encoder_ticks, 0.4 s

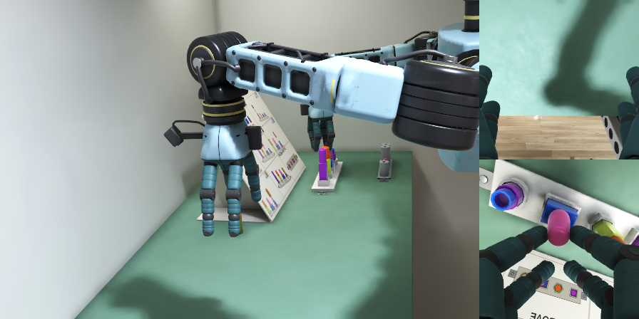R joints 30 82 -34 91 83 -86 -106, 424 -503 90, 0 0 -100, -38 93 0, 16, tips 19 -16 131, 19 16 131, -19 12 131, -19 -12 131. L joints 136 77 -124 105 102 -98 116, 424 393 249, 0 0 -100, 0 -100 0, 112, tips 19 66 131, 19 -66 131, -19 -66 131, -19 66 131. Torso joints 643. Base. Camera 170 1223 582, 27 -92 -29, -96 -25 -8
2386,2979,1661,3085,2990,1069,837,16,19,-16,131,19,16,131,-19,12,131,-19,-12,131,3591,2926,641,3239,3206,929,3362,112,19,66,131,19,-66,131,-19,-66,131,-19,66,131,643,0,0,2048

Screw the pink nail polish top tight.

2382,2973,1670,3060,2987,1066,1163,0,19,-4,127,19,-3,124,-19,-3,123,-19,3,123,3591,2926,641,3239,3207,929,3363,112,19,66,131,19,-66,131,-19,-66,131,-19,66,131,643,0,0,2048
